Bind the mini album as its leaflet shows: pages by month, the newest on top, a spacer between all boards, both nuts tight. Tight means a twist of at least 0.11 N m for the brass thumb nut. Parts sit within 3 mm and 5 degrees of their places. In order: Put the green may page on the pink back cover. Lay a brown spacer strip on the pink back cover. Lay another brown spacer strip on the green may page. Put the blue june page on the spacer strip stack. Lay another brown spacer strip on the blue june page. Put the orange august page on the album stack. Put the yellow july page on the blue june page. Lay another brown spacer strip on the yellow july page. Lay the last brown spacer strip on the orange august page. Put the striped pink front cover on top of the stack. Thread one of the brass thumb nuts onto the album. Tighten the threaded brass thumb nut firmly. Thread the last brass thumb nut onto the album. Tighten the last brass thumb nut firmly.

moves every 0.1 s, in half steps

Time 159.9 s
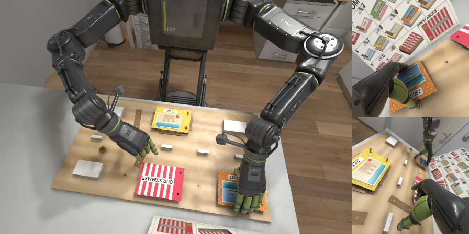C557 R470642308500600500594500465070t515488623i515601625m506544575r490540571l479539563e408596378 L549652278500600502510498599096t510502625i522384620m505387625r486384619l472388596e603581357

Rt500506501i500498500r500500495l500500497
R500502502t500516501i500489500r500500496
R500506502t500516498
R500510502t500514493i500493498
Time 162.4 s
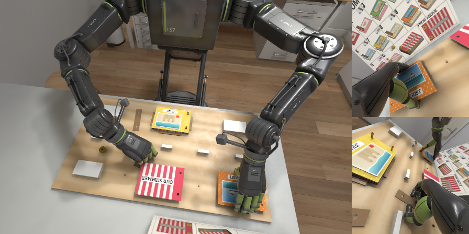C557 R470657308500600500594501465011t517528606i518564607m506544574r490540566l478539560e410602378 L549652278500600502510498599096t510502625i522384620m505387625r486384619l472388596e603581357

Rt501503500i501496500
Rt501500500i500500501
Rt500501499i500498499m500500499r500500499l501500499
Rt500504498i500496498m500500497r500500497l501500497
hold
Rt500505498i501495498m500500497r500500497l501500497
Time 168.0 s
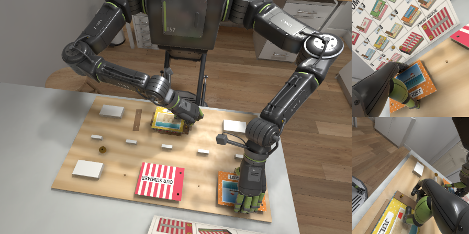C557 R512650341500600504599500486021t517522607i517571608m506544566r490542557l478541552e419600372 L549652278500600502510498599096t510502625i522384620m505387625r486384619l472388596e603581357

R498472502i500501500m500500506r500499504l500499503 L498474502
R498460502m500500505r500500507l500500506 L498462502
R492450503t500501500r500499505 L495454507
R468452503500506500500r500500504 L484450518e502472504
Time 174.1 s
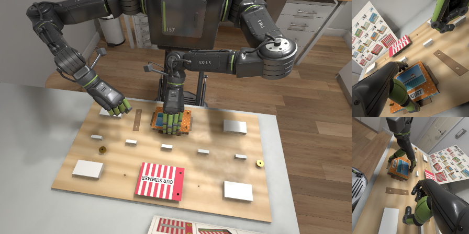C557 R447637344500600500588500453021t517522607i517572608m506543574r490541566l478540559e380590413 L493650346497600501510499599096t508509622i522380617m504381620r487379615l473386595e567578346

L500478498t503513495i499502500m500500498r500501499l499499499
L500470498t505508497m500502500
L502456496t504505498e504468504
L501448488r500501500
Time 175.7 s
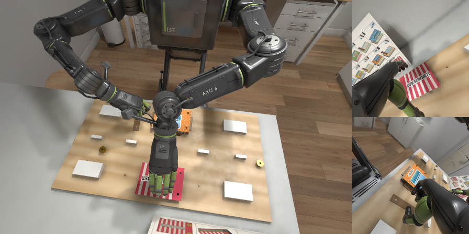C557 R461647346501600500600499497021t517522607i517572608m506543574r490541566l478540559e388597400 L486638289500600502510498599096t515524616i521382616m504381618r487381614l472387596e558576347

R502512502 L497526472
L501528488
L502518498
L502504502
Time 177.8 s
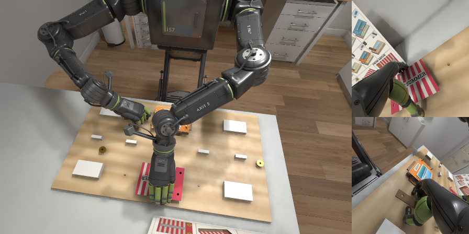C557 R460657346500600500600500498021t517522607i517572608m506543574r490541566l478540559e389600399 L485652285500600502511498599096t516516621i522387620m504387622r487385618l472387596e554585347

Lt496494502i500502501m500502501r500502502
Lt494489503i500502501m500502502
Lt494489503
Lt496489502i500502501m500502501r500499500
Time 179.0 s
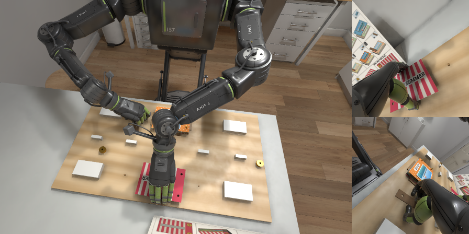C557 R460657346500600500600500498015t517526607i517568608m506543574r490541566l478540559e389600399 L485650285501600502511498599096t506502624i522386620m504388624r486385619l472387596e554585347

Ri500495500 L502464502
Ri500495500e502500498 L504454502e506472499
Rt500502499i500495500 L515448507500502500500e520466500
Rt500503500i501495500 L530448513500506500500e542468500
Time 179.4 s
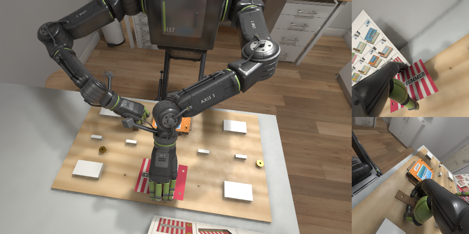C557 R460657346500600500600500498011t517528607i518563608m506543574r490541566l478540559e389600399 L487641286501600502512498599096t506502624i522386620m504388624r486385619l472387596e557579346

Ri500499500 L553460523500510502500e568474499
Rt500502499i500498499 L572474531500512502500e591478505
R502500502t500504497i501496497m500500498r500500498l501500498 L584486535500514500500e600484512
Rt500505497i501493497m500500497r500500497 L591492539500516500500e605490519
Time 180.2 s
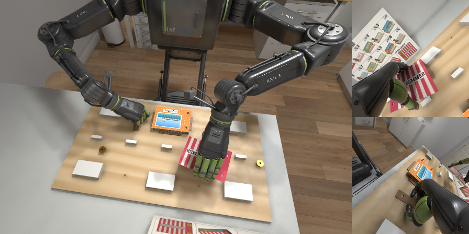C557 R460657346500600500600500498010t518529607i518563608m506543569r490540561l479540556e389600399 L524635301500600500535500594096t506502624i522386620m504388624r486385619l472387596e599573356

Rm500500497r500500497l500501498 L592496539502516500500
L584496535500514500500
Rm500500497r500501497l500501498 L576496532500512500500e566500555
L565494529500512500500e556500553
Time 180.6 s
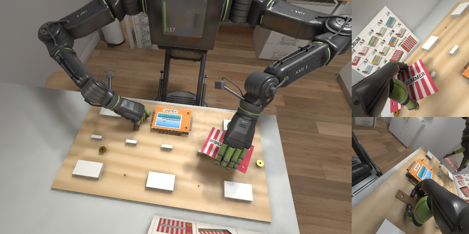C557 R461657346500600500600500498010t518529607i518563608m506543565r490541558l479541553e389600399 L542634308500600500544500590096t506502624i522386620m504388624r486385619l472387596e617574368

L555494524500510500500e545506546
Rm500501498r499501498l500501498 L546496519500508500500e534504539
L538498516502506500500
L528496513502504500500
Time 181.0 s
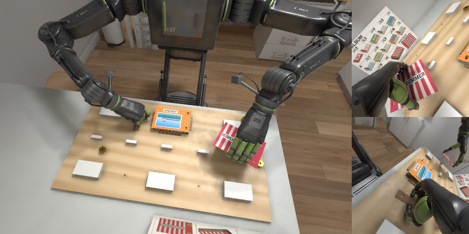C557 R461657346500600500600500498010t518529607i518563608m506544563r490542556l478542551e389600399 L552634312500600501549499587096t506502624i522386620m504388624r486385619l472387596e626575377

L515496507
hold
L500498502
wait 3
L498498502
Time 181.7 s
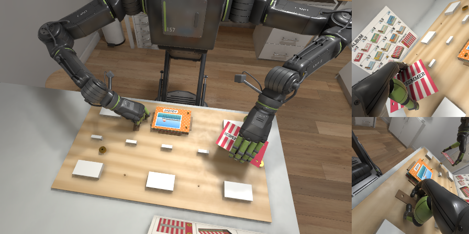C557 R461657346500600500600500498010t518529607i518563608m506544563r490542556l478542551e389600399 L553634312500600501550499587096t506502624i522386620m504388624r486385619l472387596e627575379

L496498502
hold
hold
hold
R500490502
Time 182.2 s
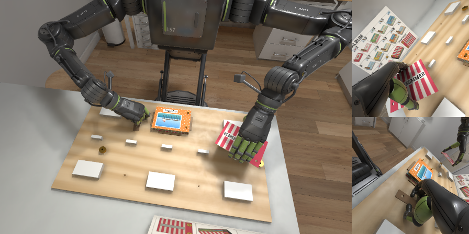C557 R461657346500600500600500498010t518529607i518563608m506544563r490542556l478542551e389600399 L553634312500600501550499587096t506502624i522386620m504388624r486385619l472387596e627575379

R500478502
R500466500
R500458500
R504448502
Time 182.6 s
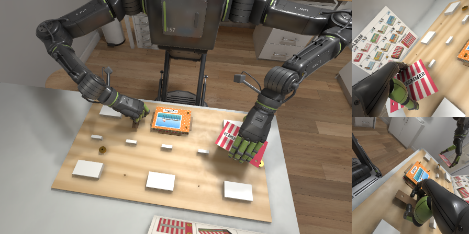C557 R461651345500600500600500498010t518529607i518563608m506544563r490542556l478542551e388598399 L553634312500600501550499587096t506502624i522386620m504388624r486385619l472387596e627575379

R510444501500500502500
R530444499500502502500
R552450499502504500500
R574468496502506500500e533486452
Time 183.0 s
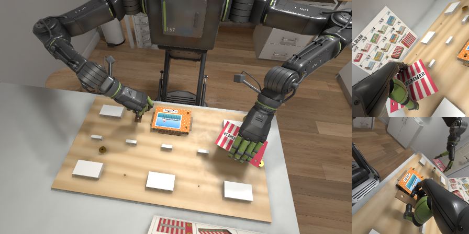C557 R467639345499600501600501496010t518529607i518563608m506544563r490542556l478542551e391594395 L553634313500600501550499587096t506502624i522386620m504388624r486385619l472387596e627575379

R592486494502506500500e544490443
R600496494504506500500
R600498494502506500500
R594498494502506500500
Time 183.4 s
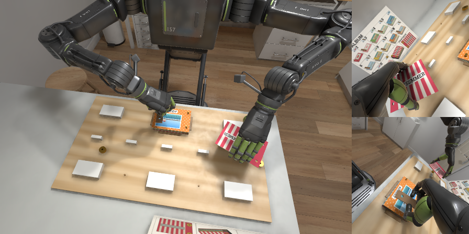C557 R489638343499600503600501492010t518529607i518563608m506544563r490542556l478542551e402593382 L553634312500600501550499587096t506502624i522386620m504388624r486385619l472387596e627575379

R586498495502506498500
R578502498500506498500e552498462
R566508497500506500500e547496469
R550516499
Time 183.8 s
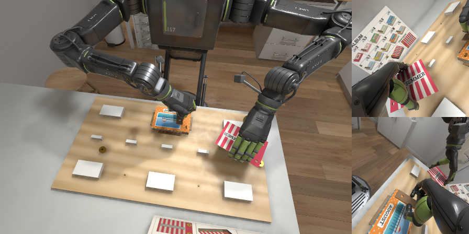C557 R507639342499600505599501487010t518529607i518563608m506544563r490542556l478542551e415593372 L553634312500600501550499587096t506502624i522386620m504388624r486385619l472387596e627575379

R534526500500502498500
R520530500500502498500
R506526501
R500514502
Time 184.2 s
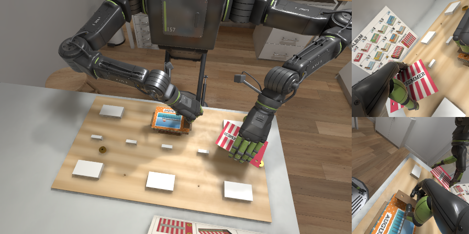C557 R512645341500600505599501486010t518529607i518563608m506544563r490542556l478542551e419596371 L553634312500600501550499587096t506502624i522386620m504388624r486385619l472387596e627575379

hold
hold
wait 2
R496498502
R494498503
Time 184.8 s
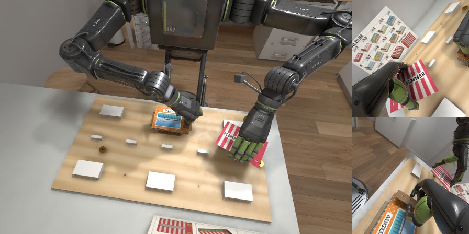C557 R512646341500600505599501486010t518529607i518563608m506544563r490542556l478542551e419597371 L553634312500600501550499587096t506502624i522386620m504388624r486385619l472387596e627575379

hold
hold
hold
R500500504500502498500
R502502504
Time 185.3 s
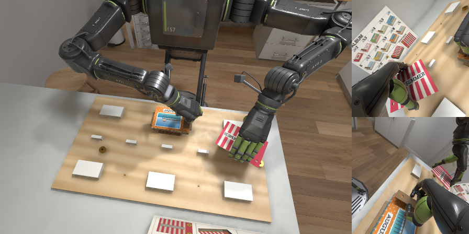C557 R512646342501600505599500485010t518529607i518563608m506544563r490542556l478542551e419597371 L553634312500600501550499587096t506502624i522386620m504388624r486385619l472387596e627575379

R500504504
R498502502498500500500
R498500502
hold
hold
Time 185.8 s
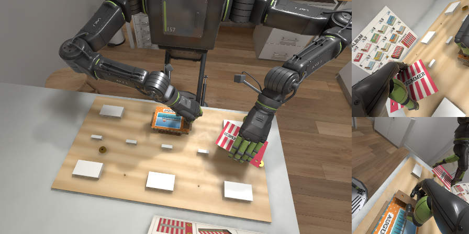C557 R512647342501600504599500485010t518529607i518563608m506544563r490542556l478542551e419597371 L553634312500600501550499587096t506502624i522386620m504388624r486385619l472387596e627575379

R500502502
R500504502
R498504502
R498504502498500498500
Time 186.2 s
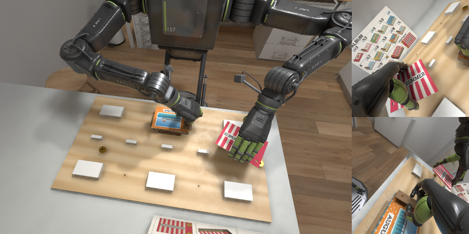C557 R512648342501600504599500485010t518529607i518563608m506544563r490542556l478542551e419598371 L553634312500600501550499587096t506502624i522386620m504388624r486385619l472387596e627575379

R498506500
R498506502
R498508502
R498510502
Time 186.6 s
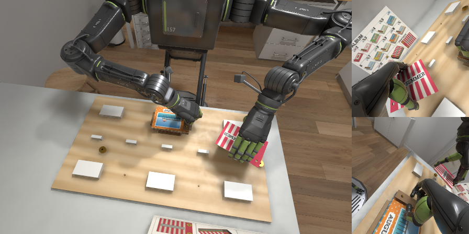C557 R512650342501600503599499485010t518529607i518563608m506544563r490542556l478542551e419599372 L553634312500600501550499587096t506502624i522386620m504388624r486385619l472387596e627575379

hold
hold
R500498502
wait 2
R498498502
Rt500502499i501496498
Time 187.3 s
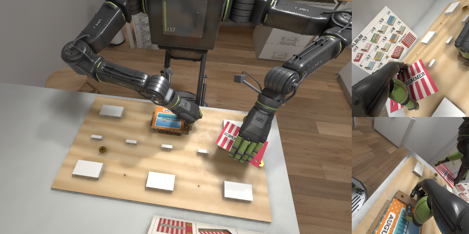C557 R512651342501600503599499485010t518529607i518563608m506544563r490542556l478542551e419600372 L553634312500600501550499587096t506502624i522386620m504388624r486385619l472387596e627575379

R498496502t500499500i500499500
R498494502t500498500i500502500
Rt499495500i499505500
R498494502t499493500i499509500m500499503r500499502l500499501
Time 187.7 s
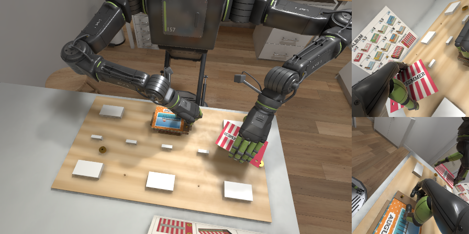C557 R512650342501600503599499485013t518527607i517565608m506544563r490542556l478542551e419600372 L553634312500600501550499587096t506502624i522386620m504388624r486385619l472387596e627575379

R498490502t499495500m500500506r500499506l500500503
R498484502m500499507r500499505l500499503
R498476500m500500506l501498506
R496464500m500500505r500500502
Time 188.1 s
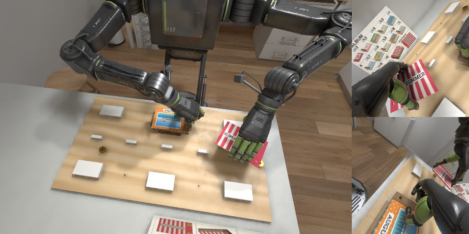C557 R512647342501600503599499485021t517522607i517572608m506543570r490541561l478540555e419598372 L553634312500600501550499587096t506502624i522386620m504388624r486385619l472387596e627575379

R494452501r500500502l500500503e494468497
R475450493m500500502r500500502l500500502e486468501 L494496505
R444462480500500502500m500500501r500500502 L485496510
R416478470m500500501r500500502 L473498515500496500500
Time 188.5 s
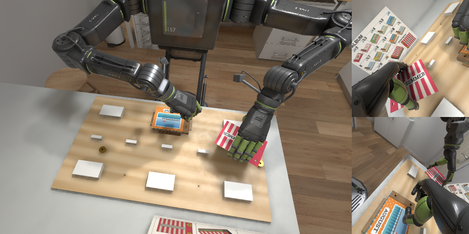C557 R506638339501600503599500485022t517521607i517572608m506544574r490541564l478540559e414592373 L552634313500600501550500587096t506502624i522386620m504388624r486385619l472387596e626575378

R404490466r500500502 L466500520500494500500
R400496462498500500500 L458500524500492500500
R402498462 L451500529500490500500
R402498462r500500501e467498528 L443500534500490500500
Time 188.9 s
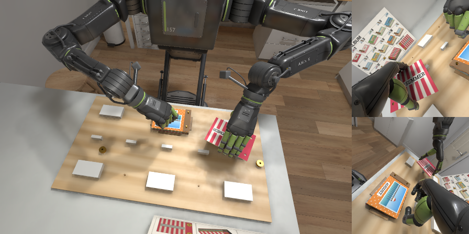C557 R484637331501600502599500485022t517521607i517572608m506544574r490540565l478539559e404593380 L543634318500600501544500590096t506502624i522386620m504388624r486385619l472387596e623575374

R399500460e470494525 L434502539500488498500
R400500462498500502500 L426502542502486498500e444488447
R400498462 L418502547502484500500e432488443
R404498462 L413502549500484500500e419492440
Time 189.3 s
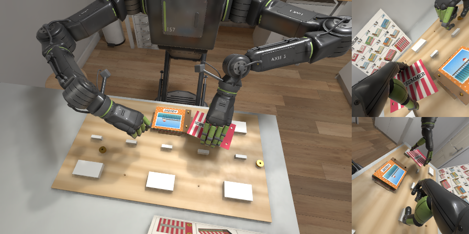C557 R462637322500600501599500485022t517521607i517572608m506544574r490540566l478539559e399592385 L527635327500600501534499594096t506502624i522386620m504388624r486385619l472387596e611573363

R406498464498500500500 L411504552502484498500e401496438
R414498469 L413502551502484498500e396498445
R425500472 L417502549500484500500e395500455
R437504476 L426506544500484500500e400506464
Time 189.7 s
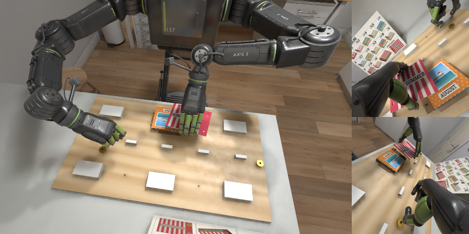C557 R442637314501600501599499485022t517521607i517572608m506544574r490540566l478539559e398592386 L508636338501600501522499597096t506502624i522386620m504388624r486385619l472387596e589572351

R448506479498500502500 L435506537500486500500e407504476
R462516486 L449514531502490500500
R479520492 L461524526502492500500
R494514497 L476526517
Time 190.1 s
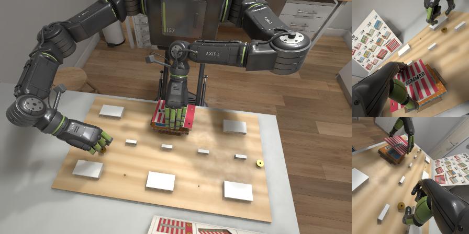C557 R433641311500600500599500485022t517521607i517572608m506544574r490540566l478539559e399593384 L495640345501600502513498599096t506502624i522386620m504388624r486385619l472387596e571575347

R500508500 L489528509500498500500
L498520504
hold
L502500502
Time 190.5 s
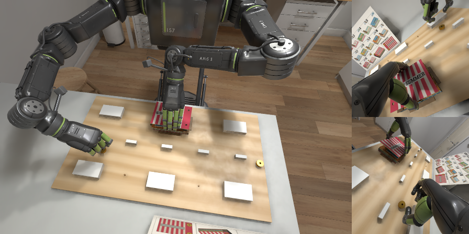C557 R433642310500600500599500485022t517521607i517572608m506544574r490540566l478539559e400594384 L494645346501600502512498599096t506502624i522386620m504388624r486385619l472387596e568578346

hold
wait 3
R506498501 L504498502
hold
hold
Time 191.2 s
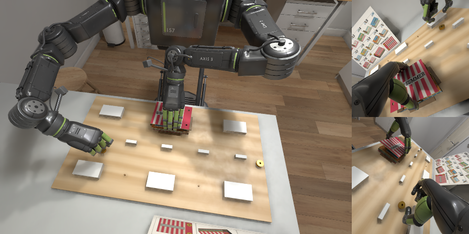C557 R433642310500600500599500485022t517521607i517572608m506544574r490540566l478539559e400594384 L494645346501600502513498599096t506502624i522386620m504388624r486385619l472387596e569578346

hold
Rt500500501i500501502m500500501
Rt501495508i500508510m499501512
Rt501484516i501520517m498513534
Rt501473515i505528513m499544547
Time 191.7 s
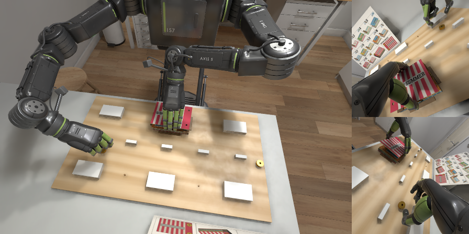C557 R433642310500600500599500485042t518511620i517588623m505549599r490540566l478539559e400594384 L494645346501600502513498599096t506502624i522386620m504388624r486385619l472387596e569578346

Rt498472507i505521505m501557536
Rt499483501i506509500m502548515
Rt498493499i503505499m502525501
Rt499497499
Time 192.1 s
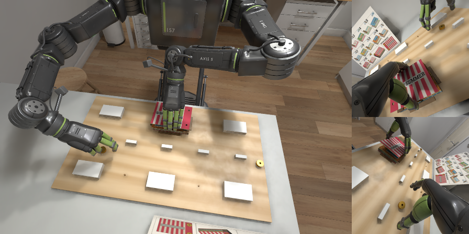C557 R433642310500600500599500485096t516489623i523605624m506605625r490540566l478539559e400594384 L494645346501600502513498599096t506502624i522386620m504388624r486385619l472387596e569578346

Rm500503500
hold
hold
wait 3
Rt500502501i500498500m500498500 L502498502498498500500
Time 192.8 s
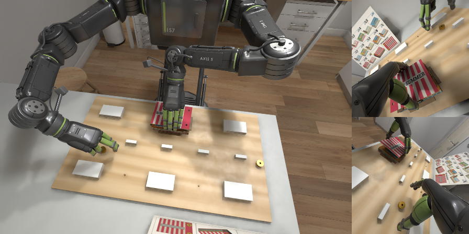C557 R433642310500600500599500485096t515487623i523606624m506606625r490540566l478539559e400594384 L494645346501600502512498599096t506502624i522386620m504388624r486385619l472387596e569578346

Rt500518502i500488501m500487500 L500500502496494500500
R502500504500498500500i500485501 L500504502496492500500
R502502504i501486500m500488500 L500506502498494500500
R502502502t500509499i501487500m500488500 L500506502
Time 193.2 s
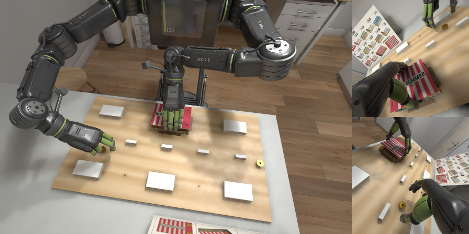C557 R433643311500600500599500486070t515505625i524589625m506592625r490540566l478539559e400594384 L493646346501600500508500600096t506502624i522386620m504388624r486385619l472387596e567579346

R502502502t500512500i500487500m500488500
R502502504t500513500i500487500m500488500
R502504504t500505500i500495500m500489500
R502506502t500503500i500496500m500495500
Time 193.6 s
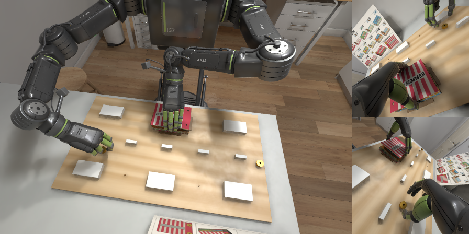C557 R433644311500600500599500486045t515517624i524577625m506577625r490540566l478539559e400595384 L493646346501600500508500600096t506502624i522386620m504388624r486385619l472387596e566579346

R502514502t500502500i500498500m500496500
R502522502m500499500r500500499
R502524502r500499500
R502520502t500504500i500498500m500498500r500500499
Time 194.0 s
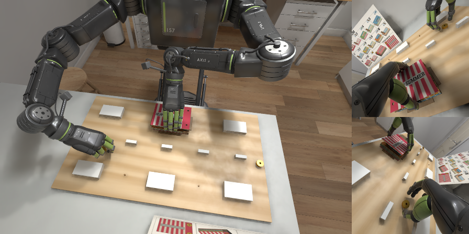C557 R433649311500600500599500486041t515519625i524575625m506575625r490540566l478539559e401597384 L493646346501600500508500600096t506502624i522386620m504388624r486385619l472387596e566579346

R502516502t500501500i499500500m500499500r500500501
R502512502i500500501
R502506502i500501500
R502500502498498500500
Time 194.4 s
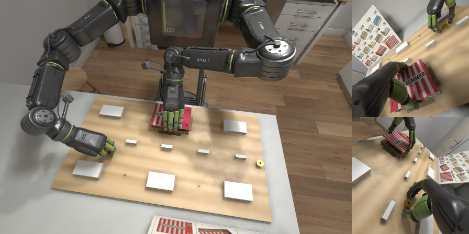C557 R433652311500600500599500486040t515520625i524574626m506574625r490540567l478539559e401599384 L493646346501600500508500600096t506502624i522386620m504388624r486385619l472387596e566579346

hold
hold
Rt500506500i500494500m500494500 L502502502498500498500
Rt500512500i500489500m500488500 L502504502496500498500
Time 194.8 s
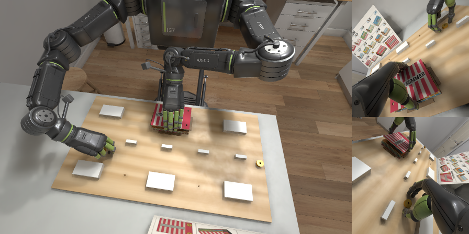C557 R433652311500600500599500487034t515522625i524571625m506571625r490540567l478539559e401599384 L493647346501600499508501600096t506502624i522386620m504388624r486385619l472387596e566579346

Rt500512500i500488500m500488500 L502504502
Rt500503500i500497500m500499500r500500499 L502506502
Rt500505498i500499499m500499499 L502506502
Rt500509497i499498499m500496498r500500497l501500498 L502506502
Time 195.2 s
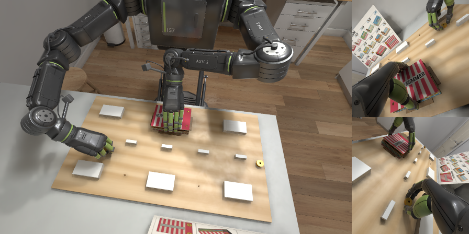C557 R433652311500600500599500487019t516530624i524564625m506565625r490540566l478539559e401599384 L493648346501600498508502600096t506502624i522386620m504388624r486385619l472387596e565580346

Rt501512497i499495499m500493498r500500497 L502506502
Rt500509498r500500497l501501497 L502508502
Rr500500497
Rt500505498i500498499m500495498r500500497l500500498
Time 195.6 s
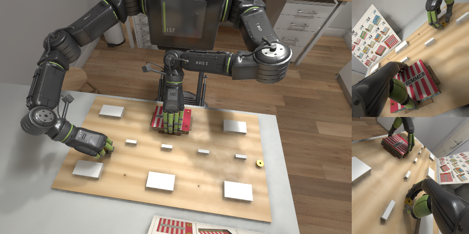C557 R433652311500600500599500487017t516532624i523563625m507564625r490540562l479540556e401599384 L493649346501600498508502600096t506503624i522386620m504386624r486385619l472387596e565581346

Rr500500497l500500498
Rr500500497l500500498
Rm499496499r500501497l500501498
hold
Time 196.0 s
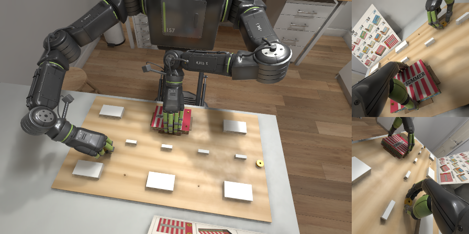C557 R433652311500600500599500487018t516531624i523563624m506564625r490541558l478541553e401599384 L493649346501600498508502600096t506503624i522386620m504386624r486385619l472387596e565581346

Ri500499500r500501498l500501498
hold
Lt501494501i500502501m500502501r501500500
Rt500506499i500498500r500502499 Lt500498500i500501500m500501500
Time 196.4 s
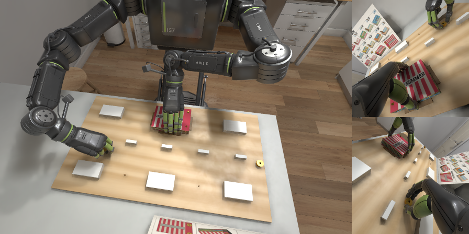C557 R433652311500600500599500487018t516531623i524563625m506564625r490541557l478541552e401599384 L493649346501600498508502600096t507503624i522386620m504386624r486385619l472387596e565581346

L502496502t500501499i500499499m500499499r500499499l500499499
Lt500504499i500497498m500497498r499497498l500497497
R500496502 L502494500t500506498i500494497m500495497r499496497l500495495
R500486502 L502492498t502513495i500496497m500494495r500494495
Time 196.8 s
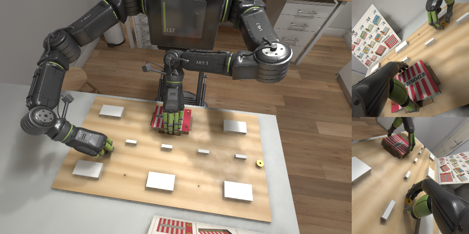C557 R433652311500600500599500487018t516531624i524563625m506564625r490543556l478541551e401599384 L494649346501600498508502600096t507508622i522381618m504382621r486381617l472386595e566581346

R502474502 L500488496t504514495m500497496r501497496l499496497
R504464502 L500480498t505512496i500501500m500500498r501500498l499498499e502484500
R507456505500498502500 L502470498t504508497e502474502
R519450510500490500500e501476494 L506458497l500501501
